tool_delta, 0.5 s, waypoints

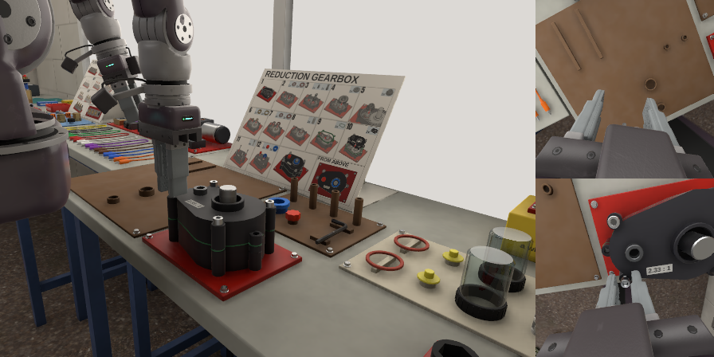R -141 187 548, 0 100 0, 71 0 -70, 21. L -285 121 829, 30 95 4, 12 1 -99, 57. Base. Camera 1168, 1 30 95, 100 -3 0

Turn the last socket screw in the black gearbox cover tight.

R500500500500500364500 L500500500499500500500 B500500500
